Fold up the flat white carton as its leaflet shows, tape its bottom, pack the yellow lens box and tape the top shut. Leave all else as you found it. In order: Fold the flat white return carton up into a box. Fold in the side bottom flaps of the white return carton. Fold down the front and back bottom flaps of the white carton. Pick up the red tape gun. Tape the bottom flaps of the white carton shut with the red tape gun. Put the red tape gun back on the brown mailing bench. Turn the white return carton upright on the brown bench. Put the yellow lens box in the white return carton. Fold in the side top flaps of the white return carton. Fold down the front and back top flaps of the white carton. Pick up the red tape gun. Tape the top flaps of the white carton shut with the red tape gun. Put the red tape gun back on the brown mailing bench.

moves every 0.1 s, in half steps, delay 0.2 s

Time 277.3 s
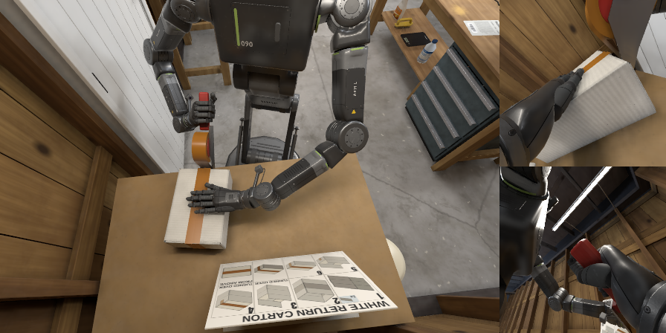C563 R469656387598484489481410461000t556567595i520535576m505535576r492527574l483522573e402655462 L461707321455589503589545495031t558397574i527356596m505346601r483355597l460377585e567652353

Li501497493
R501498498497502500500 Lt492498501i500501501m500505505
Lt495499501i499503505
Lt500501501
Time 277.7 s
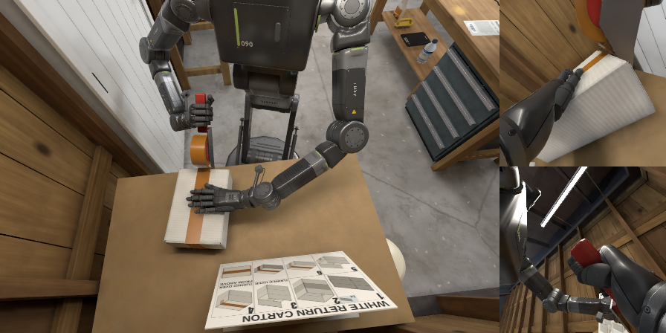C563 R468653382598485487481413454000t556567595i520535576m505535576r492527574l483522573e400654461 L461707321455589502589545495031t554395574i528353590m505346601r483355597l460377585e567652353

Li499502504m500505506
Lt504502501i499501501m500506506
R501498496 Li499501502r500504504
R500500493 Lt504502501
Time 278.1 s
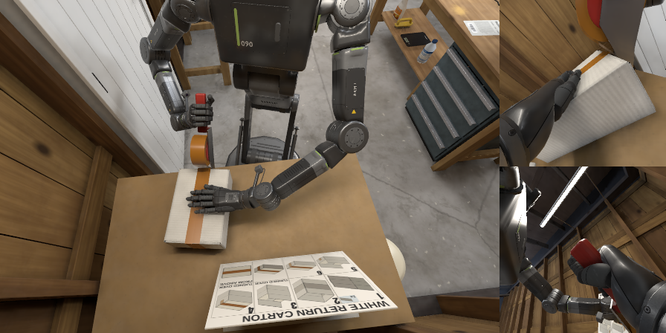C563 R468653383598484487480413454000t556567595i520535576m505535576r492527574l483522573e400654461 L461707321456590503589545495029t551395574i527356596m505346601r483355597l460377585e567652353

Lm500506506
Lt505502500m500506507
Li500502502m499507508
Lr500504504
Lm499506507
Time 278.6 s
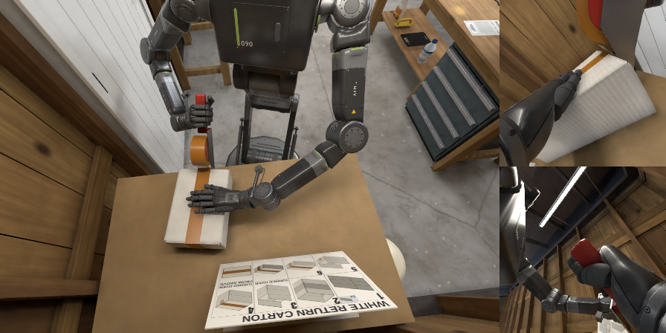C563 R468654382598484487480414454000t556567595i520535576m505535576r492527574l483522573e400654461 L461707321455589503589545495030t554396574i527356596m504346602r483355597l460377585e567652353

R503498510 L512496501t504501501r500504505
R504498528 L520460500r500503504
R510480540 L542430497t503501500r500504504
R519448535498500503500 L568420497i500500499m501501501r500499499e584448476
R525422527 L589428495t498499500m501496495r500497497e594452489
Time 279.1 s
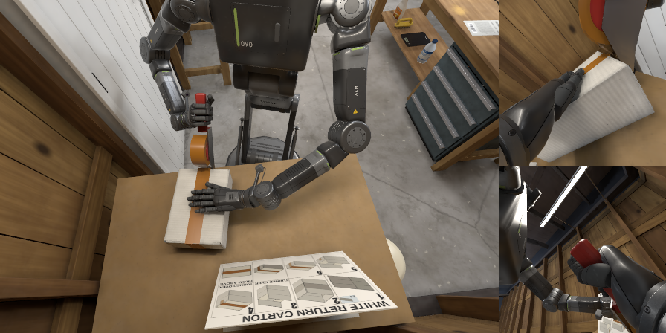C563 R468654385598484487480414454000t556567595i520535576m505535576r492527574l483522573e399652464 L463702321457590503590543495028t559398575i527357598m503351607r482358601l460377585e573648350

R527414521500500503500 L596434493500498500500t497499500i500499499m501495494r500496496e596456500
R531418512 L595436487502494501500e592458508
R539424495502500501500 L595438485502490501500
R546426480503500500500 L595440482501490498500
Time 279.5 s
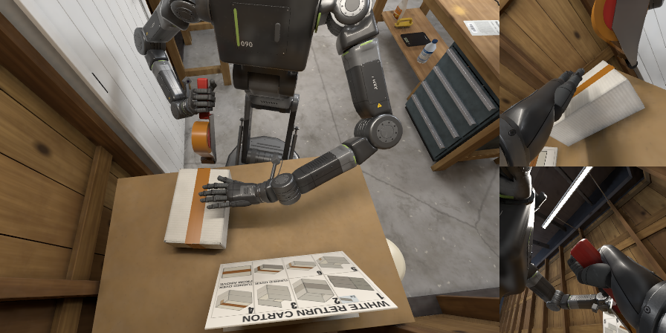C563 R473640390598485487481414453000t556567595i520535576m505535576r492527574l483522573e395645468 L480688319458591501590542496029t557397575i527357596m504348603r482356598l460377585e592639350

R551426473 L596440483501490498500
R541442479502500501500 L595440482500488500500
R523468490 L595440485502488501500
L593440483502488501500e568454537
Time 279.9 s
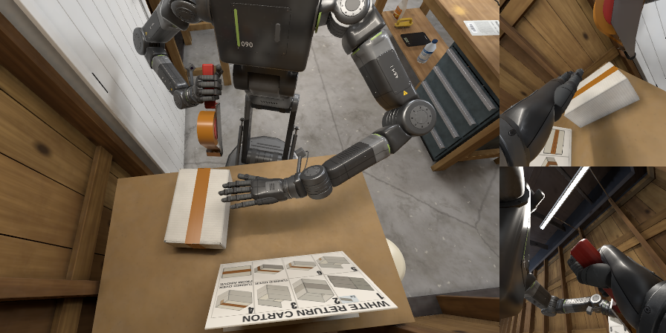C563 R482625386598485487480415450000t556567595i520535576m505535576r492527574l483522573e397649464 L501675315458591498590542503030t556396575i527356597m505347602r482355598l460377585e608631355

L593440483501490498500e565448537
L591440484501490498500
R498498499499500502500 L593440483500488500500
L593440483500488500500
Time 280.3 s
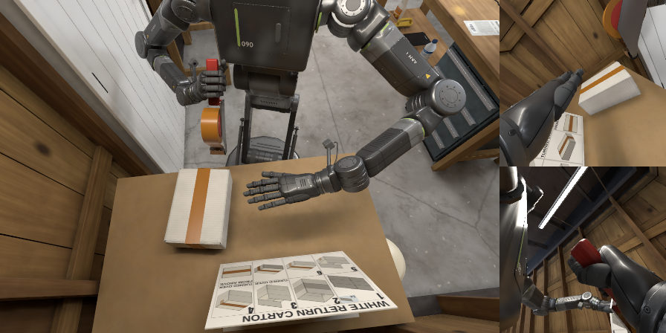C563 R483624386598485486480416450000t556567595i520535576m505535576r492527574l483522573e397650464 L517665312458591495590542510030t556396575i527356597m505347602r482355598l460377585e622621362

L595438482500488500500
L574450486501492498500
L539474492
hold
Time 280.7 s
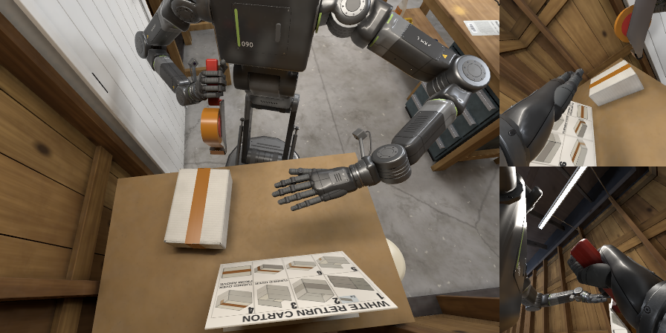C563 R483624386598485486480416449000t556567595i520535576m505535576r492527574l483522573e397649464 L536653309458590492589543517030t556396575i527356597m505347602r482355598l460377585e631613371

L497500498500500500500
hold
hold
hold
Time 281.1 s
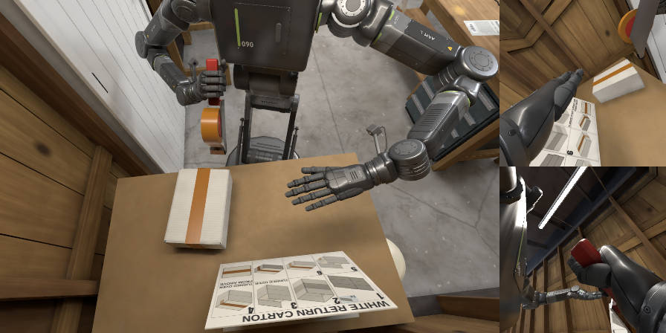C563 R483624386598485486480416449000t556567595i520535576m505535576r492527574l483522573e397649464 L539651308459591492589542518030t556396575i527356597m505347602r482355597l460377585e631612372

hold
hold
R497498500 L497500498
hold
L497500498
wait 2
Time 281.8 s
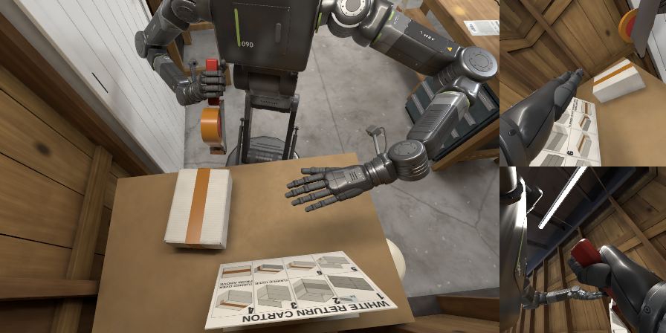C563 R483624386598485486480416450000t556567595i520535576m505535576r492527574l483522573e397649464 L539651308459591492589542518030t556396575i527356597m505347602r482355597l460377585e631613371

hold
B499500506
B498501520
B496501537
B494502552
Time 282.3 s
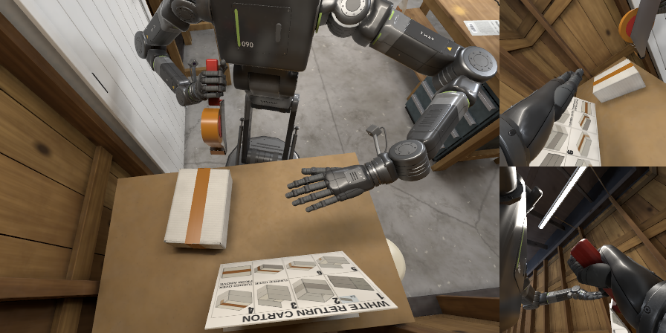C563 R484624386598485489481416449000t556567595i520535576m505535576r492527574l483522573e396649462 L541652309459591491588542520030t556396575i527356597m505347602r482355597l460377585e632613374

B492502562
B492502569
B492502572
B492502570
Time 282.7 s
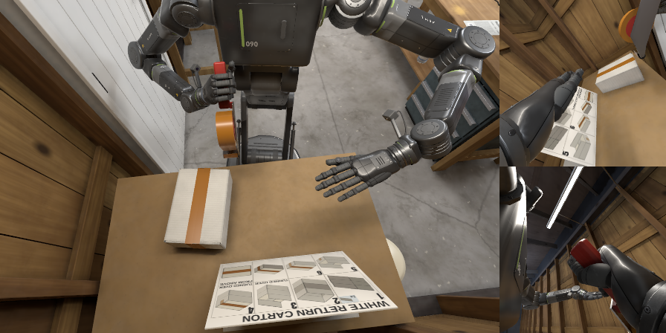C563 R493624385599485505490416447000t556567595i520535576m505535576r492527574l483522573e393649445 L563651319461591484584542535030t556396575i527356597m505347602r482355597l460377585e641613399

B493502562
B494502553
B496501539
B497501522
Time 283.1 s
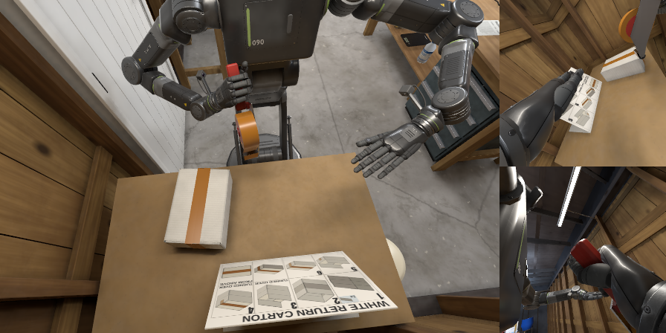C563 R503624386596485524500416446000t556567595i520535576m505535576r492527574l483522573e394649426 L583651334465591477576542549030t556396575i527356597m505347602r482355597l460377585e645613427

hold
hold
hold
hold
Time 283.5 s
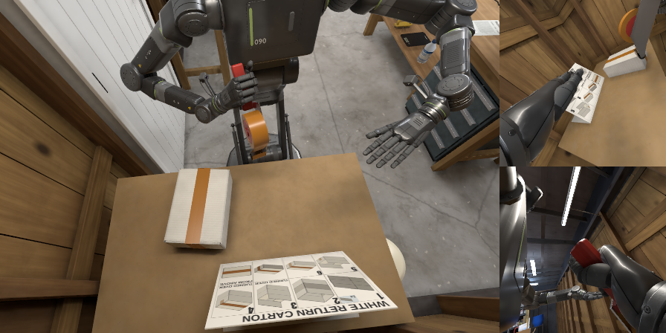C563 R505624386595485528503416446000t556567595i520535576m505535576r492527574l483522573e394649423 L587651338466591475574542552030t556396575i527356597m505347602r482355597l460377585e646613433

hold
hold
R525512481498504516500
R551528463497506530500
R568540451498508539500
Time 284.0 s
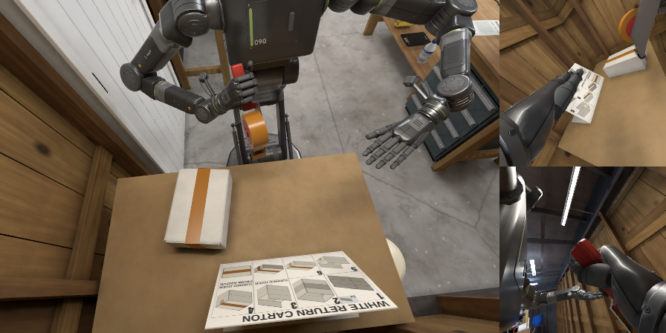C563 R505624386595486527503416446000t556567595i520535576m505535576r492527574l483522573e394650422 L587651337466591475574542552030t556396575i527356597m505347602r482355597l460377585e646613433

R569544450497510540500
R569548452498512542500
R570550455498512542500
R570554458500514540500
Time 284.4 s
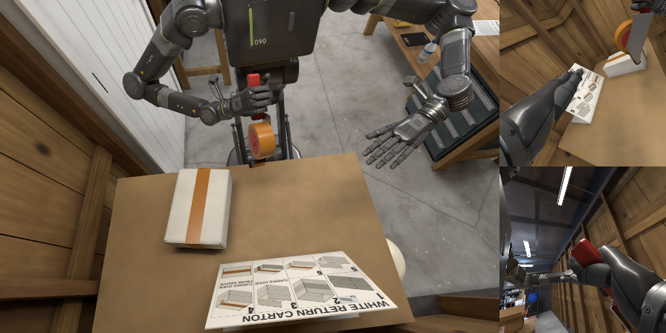C563 R518633377597509522520419445000t556567595i520535576m505535576r492527574l483522573e399653410 L587652337466591475574542552030t556396575i527356597m505347602r482355597l460377585e646613433

R573558458498516542500
R573560460500516540500
R572562462500516540500
R572564465501516541500
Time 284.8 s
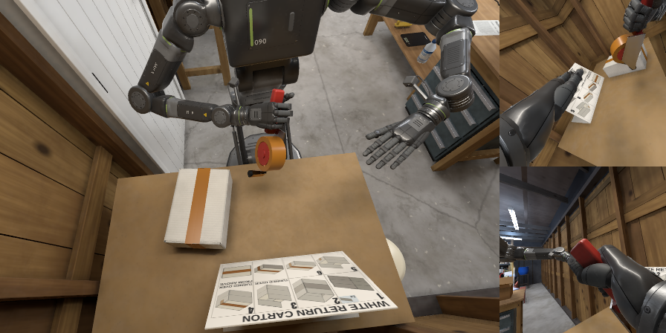C563 R533645368593534514535427441000t556567595i520535576m505535576r492527574l483522573e407656396 L587651337466591475574542552030t556396575i527356597m505347602r482355597l460377585e646613433

R571566466500516543500
R569566470501516541500
R568568471501516541500
R565568474501516541500e589510453
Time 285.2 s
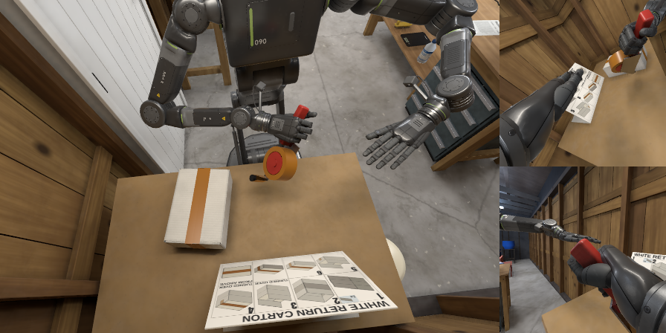C563 R547659361583556506546439435000t556567595i520535576m505535576r492527574l483522573e421659383 L587652337466591475574542552030t556396575i527356597m505347602r482355597l460377585e646613433

R565568474501516541500e594506456
R561566476501516541500e596504463
R561566476501516541500e602504470
R560566478501514541500e604500474
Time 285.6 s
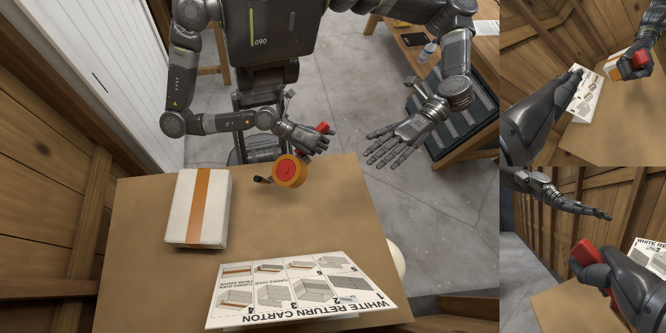C563 R560674355566575501552454428000t556567595i520535576m505535576r492527574l483523573e439661376 L587652337466591475574542552030t556396575i527356597m505347602r482355597l460377585e646613433

R558564477501514541500
R556562480500514540500
R551558483500512540500
R533536490499508527500
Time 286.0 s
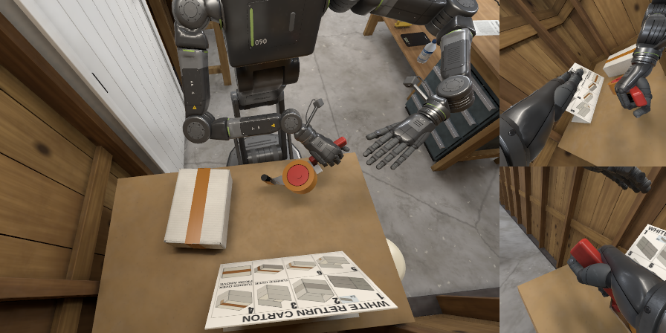C563 R572691350542591497555472421000t556567595i520535576m505535576r492527574l483523573e459661372 L587652337466591476574542552030t556396575i527356597m505347602r482355597l460377585e646613433

R512510494
hold
R494494501498500503500
hold
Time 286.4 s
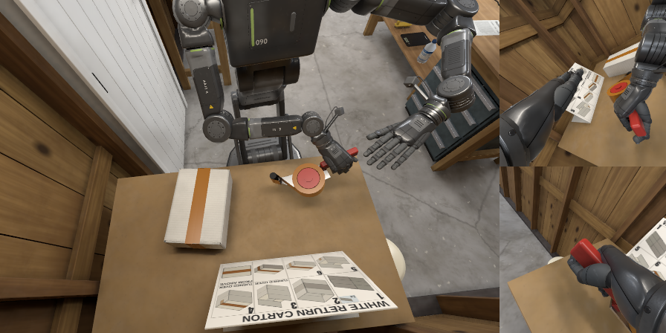C563 R577696348532595496555478419000t557567595i520535576m505535576r492527574l483523573e467660372 L588652337465591476574542552030t556396575i527356597m505347602r482355597l460377585e646613432

R499510502498500506500
R499534502498502506500e508504506
R499556502e507508513
R497564500499504504500e508512519
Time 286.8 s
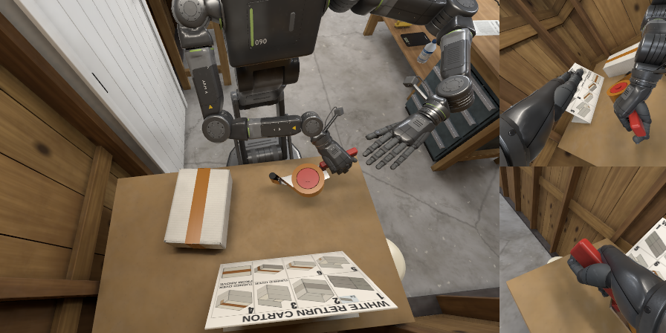C563 R576698348531595496555478419000t557567595i520535576m505535576r492527574l483523573e468661373 L587652337465591476574542552030t556396575i527356597m505347602r482355597l460377585e646613433

R496558499e510512520
R496548502e509510517
R497528500e507504510
R499512502e508500503
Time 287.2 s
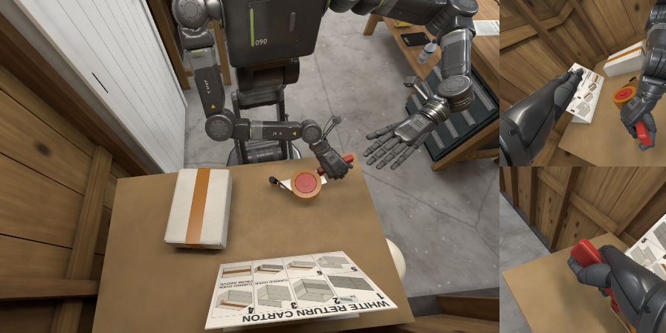C563 R576710348530595496554479418000t557567595i520535576m505535576r492527574l483523573e469663377 L587652337466591476574542552030t556396575i527356597m505347602r482355597l460377585e646613433

Re506498499
hold
hold
hold
